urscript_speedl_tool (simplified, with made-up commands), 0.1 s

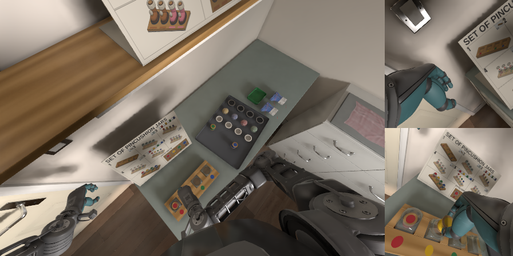R -37 749 -79, 0 100 0, -58 0 81, 18, tips 14 24 125, 15 70 125, 7 45 63, -10 43 56. L -449 663 -69, -2 100 0, 58 1 -82, 29, tips 15 -25 124, 24 -69 125, 6 -69 126, -10 -40 66. Base. Head -19 69. Camera 872, 0 93 36, 100 0 0

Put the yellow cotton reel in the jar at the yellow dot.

right: speedl(in_tool([0.000, 0.000, 0.030, 0.00, 0.00, 0.00]), a=5)
right: rq_move(249)
right: set_thumb([0.000, 0.000, 0.000])
right: set_index([0.000, 0.000, 0.000])
right: set_middle([0.000, 0.000, 0.000])
right: set_ring([0.000, 0.000, 0.000])
left: speedl(in_tool([0.000, 0.000, 0.000, 0.00, 0.00, 0.00]), a=5)
left: rq_move(177)
left: set_thumb([0.000, 0.000, 0.000])
left: set_index([0.000, 0.000, 0.000])
left: set_middle([0.000, 0.000, 0.000])
left: set_ring([0.000, 0.000, 0.000])
set_base([0.000, 0.000, 0.00])
set_head([0.00, 0.00])
